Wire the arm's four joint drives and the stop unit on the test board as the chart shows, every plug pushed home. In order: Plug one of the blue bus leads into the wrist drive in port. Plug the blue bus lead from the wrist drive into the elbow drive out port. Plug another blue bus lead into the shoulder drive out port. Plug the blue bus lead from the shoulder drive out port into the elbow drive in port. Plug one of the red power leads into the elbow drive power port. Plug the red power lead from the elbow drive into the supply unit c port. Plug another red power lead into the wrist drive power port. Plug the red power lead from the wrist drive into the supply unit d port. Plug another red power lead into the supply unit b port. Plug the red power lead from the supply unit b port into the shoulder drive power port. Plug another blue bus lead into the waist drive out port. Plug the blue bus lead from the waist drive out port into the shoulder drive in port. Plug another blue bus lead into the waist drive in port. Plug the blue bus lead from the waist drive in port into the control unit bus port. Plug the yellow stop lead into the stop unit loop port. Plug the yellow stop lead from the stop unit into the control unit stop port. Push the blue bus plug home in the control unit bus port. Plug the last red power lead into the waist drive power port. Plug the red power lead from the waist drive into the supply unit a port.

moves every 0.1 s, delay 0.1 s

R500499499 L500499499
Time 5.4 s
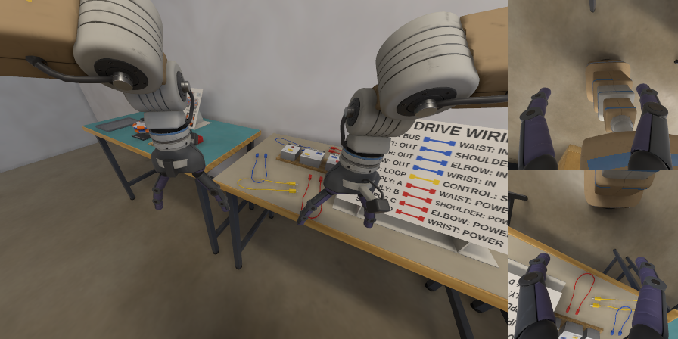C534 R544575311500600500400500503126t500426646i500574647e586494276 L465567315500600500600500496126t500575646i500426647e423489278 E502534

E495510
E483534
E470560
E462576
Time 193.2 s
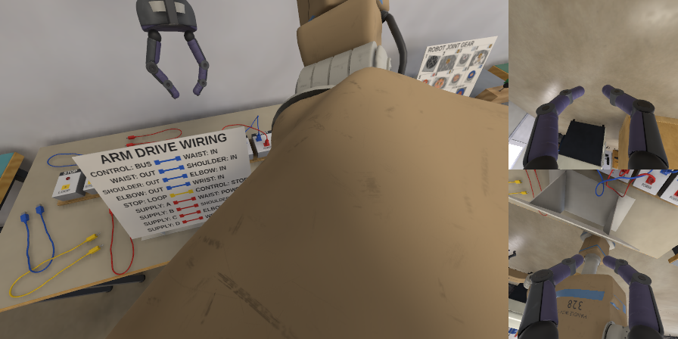C560 R463555331503591459585519549028t500477646i500522646e518490354 L351632129487590459595523521026t500522646i500479647e425587146 E435560

hold
hold
hold
B500501499
B500502495
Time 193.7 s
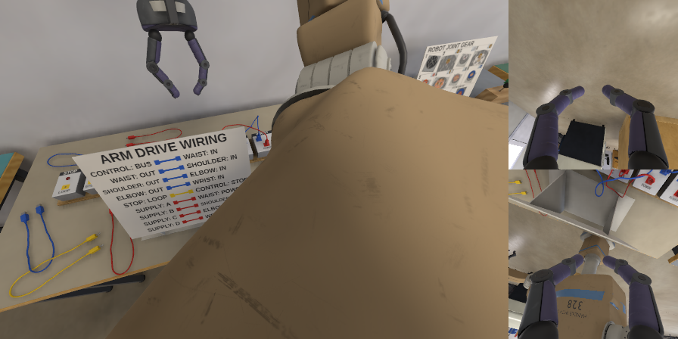C560 R463555331503591459585519549028t500477646i500522646e518490354 L350632130487590459595523521026t500522646i500479647e425587146 E435560

B500505489
B500508483
R501499499 B499510478
B499512472
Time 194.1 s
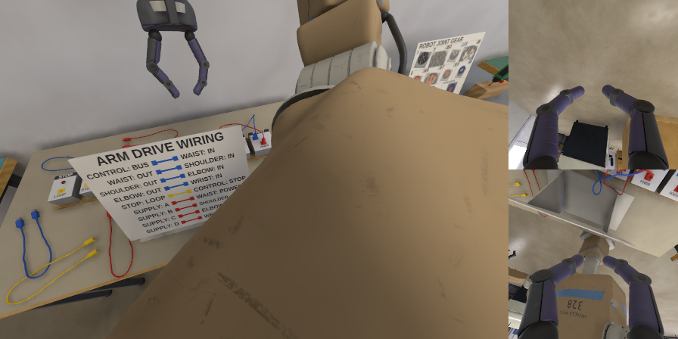C560 R463555331503591459585519549028t500477646i500522646e518490354 L350632130487590459595523521026t500522646i500479647e425587146 E435560

B499515466
B499517461
B499520456
B499523450
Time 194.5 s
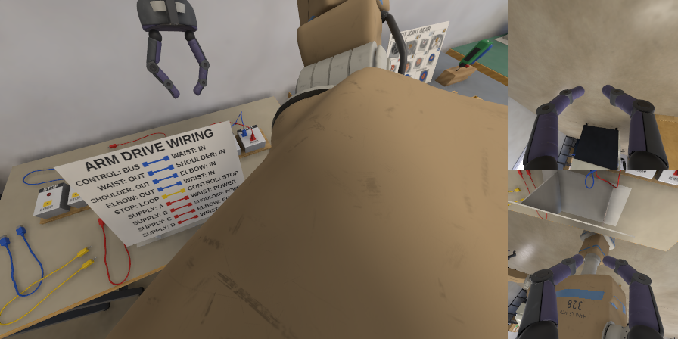C560 R463555331503591459585519549028t500477646i500522646e516490356 L350632130487590459595523521026t500522646i500479647e427587146 E435560

B500524447
B500525442
B499528438
B499530434
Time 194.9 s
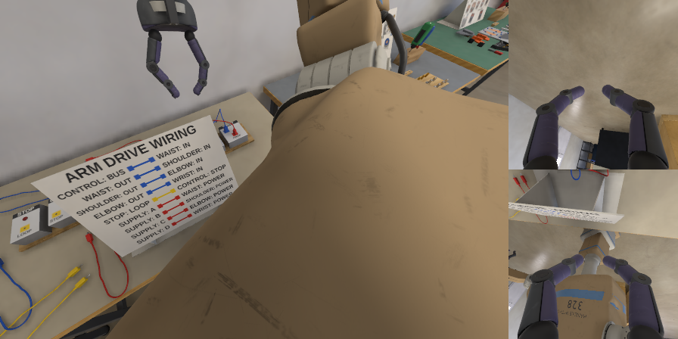C560 R463555332503591459585519549028t500477646i500522646e515490356 L350632130487590459595523521026t500522646i500479647e428587146 E435560

B499531430
B500532428
B500534424
B499535422
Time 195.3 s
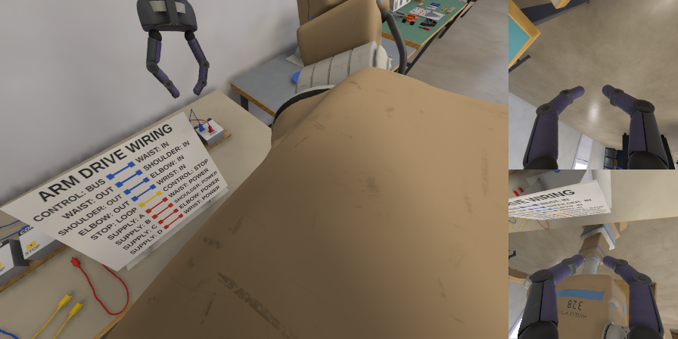C560 R463555332503591459585519549028t500477646i500522646e517490354 L350632130487590459595523521026t500522646i500479647e425587147 E435560

B499536420
B500536418
B500537416
B500538416
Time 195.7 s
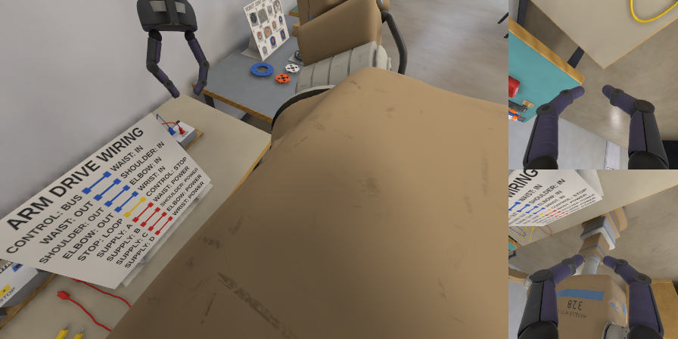C560 R463555332503591459585519549028t500477646i500522646e515490357 L350632130487590459595523521026t500522646i500479647e428587146 E435560

B500539413
B500539413
B500539413
B500539414
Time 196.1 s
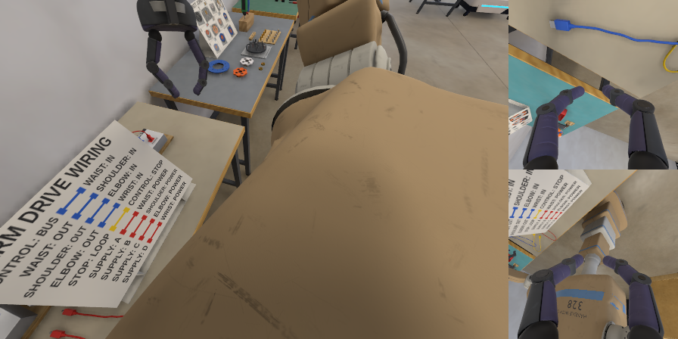C560 R463555332503591459585519549028t500477646i500522646e514490357 L350632130487590459595523521026t500522646i500479647e429587146 E435560

B500537417
B500537418
B500536419
B500535420
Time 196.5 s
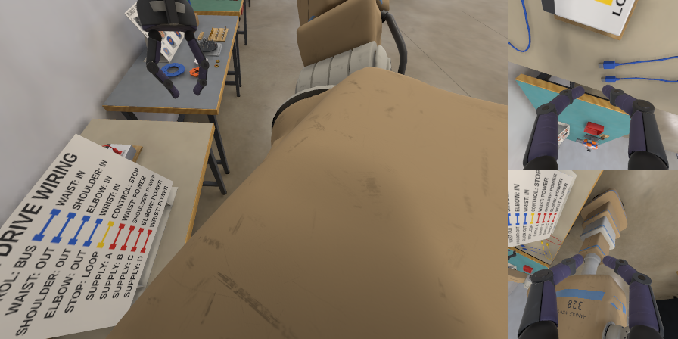C560 R463555332503591459585519549028t500477646i500522646e515490357 L350632130487590459595523521026t500522646i500479647e428587146 E435560

B499535422
B499534425
B500531431
B500529434
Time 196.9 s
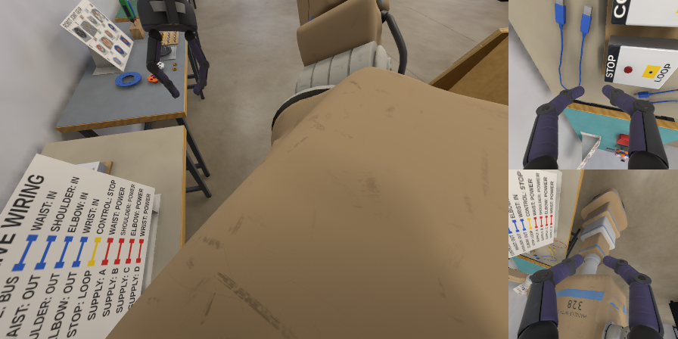C560 R463555332503591459585519549028t500477646i500522646e518490355 L350632130487590459595523521026t500522646i500479647e425587147 E435560

L501498501 B499528436
B499526442
B499525446
B499522450
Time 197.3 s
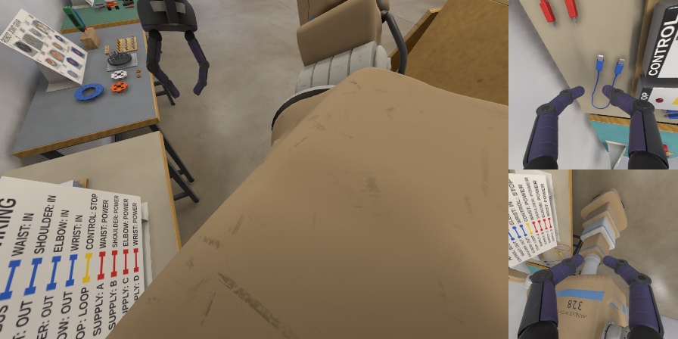C560 R463555332503591459585519549028t500477646i500522646e516490356 L350632130487590459595523521026t500522646i500479647e428587146 E435560

B499520456
B500518460
B500515465
B499514470
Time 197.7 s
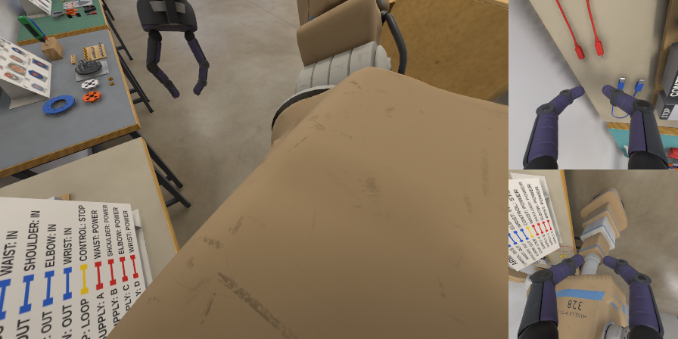C560 R463555332503591459585519549028t500477646i500522646e516490356 L350632130487590459595523521026t500522646i500479647e427587146 E435560

B499511476
B500508482
B500505488
B500503493
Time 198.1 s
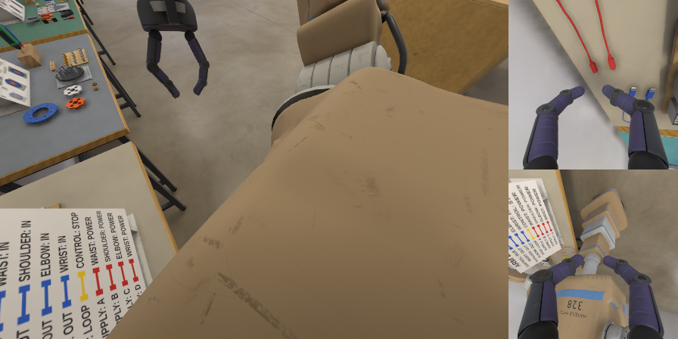C560 R463555332503591459585519549028t500477646i500522646e517490355 L350632130487590459595523521026t500522646i500479647e426587147 E435560

hold
hold
hold
R502501500e495507503 L501500500
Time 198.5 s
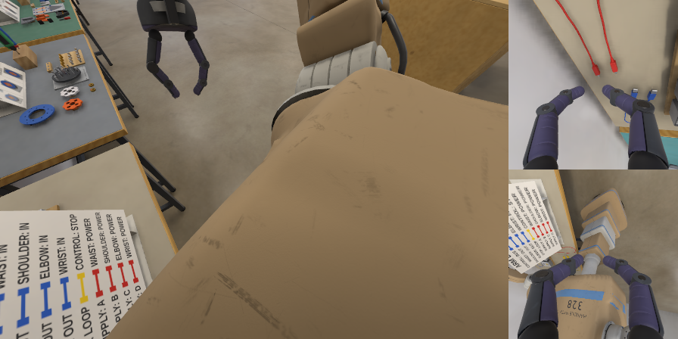C560 R463555331503591459585519549028t500477646i500522646e518490354 L351632130487590459595523521026t500522646i500479647e425587146 E435560

R501507500e493518506 L501506500e498507501
R501512500e494520504 L501512500e499513501
R501512499e496515500 L501512500e499513501
R502506499e497508499 L501505500e498507501
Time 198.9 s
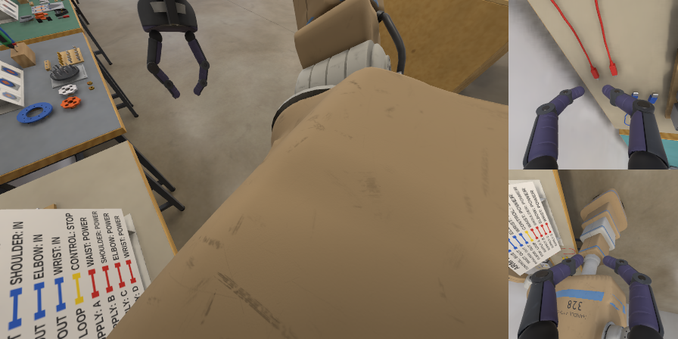C560 R463555332503591459585519549028t500477646i500522646e517492356 L351633130487590459595523521026t500522646i500479647e426587146 E435560

hold
hold
hold
hold
E503499
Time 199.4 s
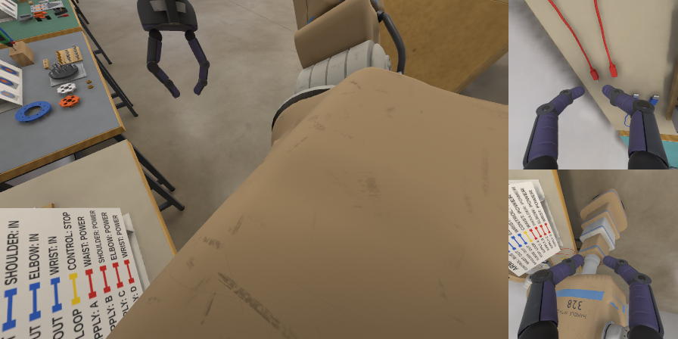C560 R463555332503591459585519549028t500477646i500522646e517493356 L351632130487590459595523521026t500522646i500479647e425587146 E435560

E517497
E540494
E567491
E595487
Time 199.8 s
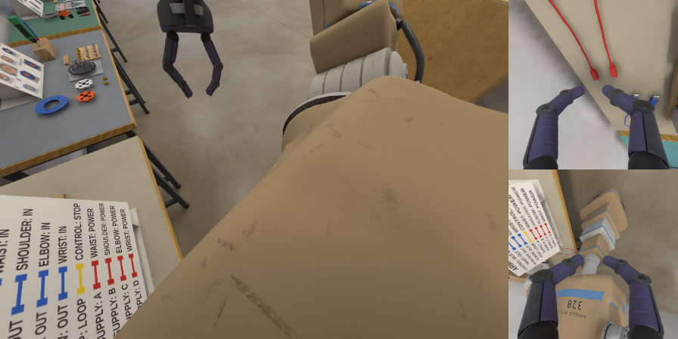C559 R470555333501591459588519544028t500477646i500522646e524493355 L344632139485590460596523515026t500522646i500479647e420588151 E439559

E621483
R501499499 E641480
L501499499 E657478
E667477
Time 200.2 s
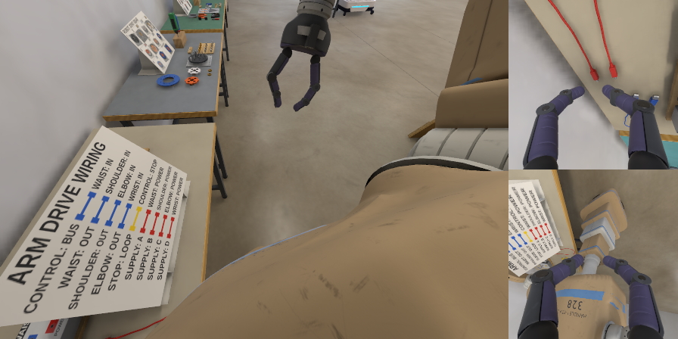C556 R519556335482591463598519499028t500477646i500522646e577494329 L319633219468590471593523470026t500522646i500479647e392589195 E466555

E671477
E668477
E661478
E647480
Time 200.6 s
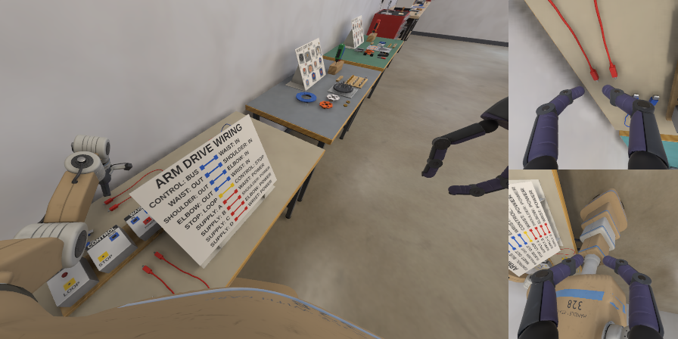C549 R589559286461591488566519427028t500477646i500522646e624496239 L368636353457590504541523412026t500522646i500479647e400591284 E513549

E626483
E603486
E575489
E545493
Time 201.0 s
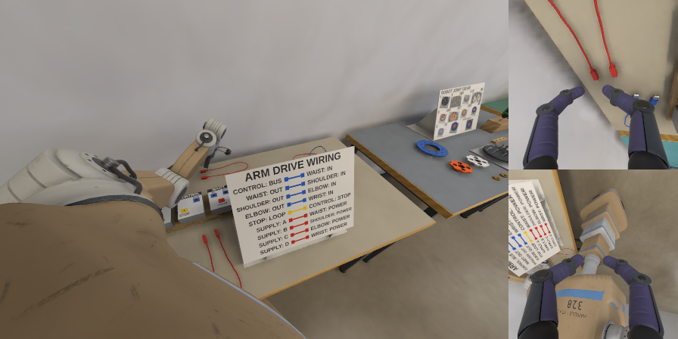C545 R605560231460591510519519404028t500477646i500522646e612498173 L450637402465590525490523403026t500522646i500479647e442593326 E544545

hold
hold
hold
hold
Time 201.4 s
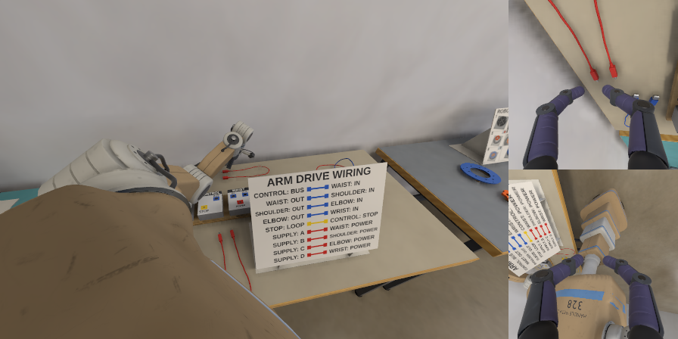C544 R605560219461591514508519402028t500477646i500522646e605498160 L470638407468590529479523405026t500522646i500479647e453593332 E550544

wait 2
L494501496496493498500
L489504493491486495500
L485508491487480494500
L484512490485479494500
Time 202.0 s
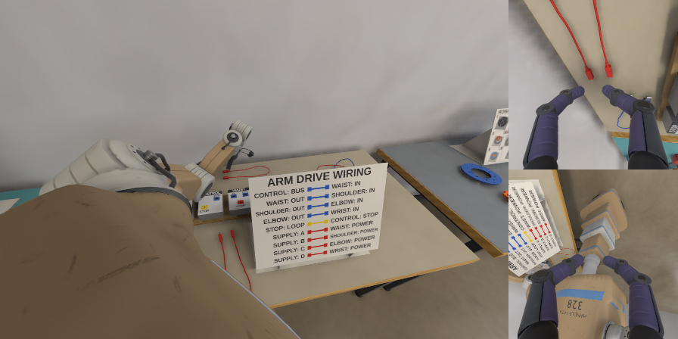C544 R605560219461591514508519402028t500477646i500522646e605498160 L467639405469593520490517402026t500522646i500479647e455592333 E550544

L486515491489484495500
L488516492494491497500
L492510495498495499500
hold
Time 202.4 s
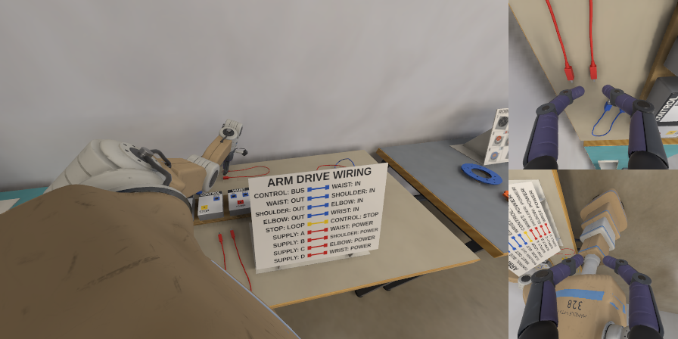C544 R605560219461591514508519402028t500477646i500522646e605498160 L462646401474597497514500401026t500522646i500479647e459587337 E550544

L500498499500500500500
hold
hold
L501510499
